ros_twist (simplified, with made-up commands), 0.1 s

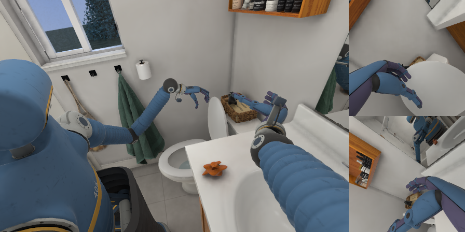R 689 -8 1146, 9 99 9, 96 -6 -29, 116, tips 15 -27 139, 23 111 142, 6 111 142, -11 111 137. L 709 422 876, 38 -5 -92, -91 13 -39, 60, tips 15 -4 143, 23 -79 142, 5 -80 142, -10 -79 137. Camera 330 -376 1436, 19 79 -58, 94 -33 -14

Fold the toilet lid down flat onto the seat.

right_twist: {linear: {x: 0.000, y: 0.000, z: 0.000}, angular: {x: 0.00, y: 0.00, z: 0.00}}
right_gripper: {position: 0.116}
right_thumb: {thumb_x: 0.000, thumb_y: 0.000, thumb_z: 0.000}
right_index: {index_x: 0.000, index_y: 0.000, index_z: 0.000}
right_middle: {middle_x: 0.000, middle_y: 0.000, middle_z: 0.000}
right_ring: {ring_x: 0.000, ring_y: 0.000, ring_z: 0.000}
left_twist: {linear: {x: 0.199, y: -0.029, z: 0.082}, angular: {x: 0.00, y: 0.06, z: -0.04}}
left_gripper: {position: 0.060}
left_thumb: {thumb_x: 0.000, thumb_y: 0.000, thumb_z: 0.000}
left_index: {index_x: 0.000, index_y: 0.000, index_z: 0.000}
left_middle: {middle_x: 0.000, middle_y: 0.000, middle_z: 0.000}
left_ring: {ring_x: 0.000, ring_y: 0.000, ring_z: 0.000}
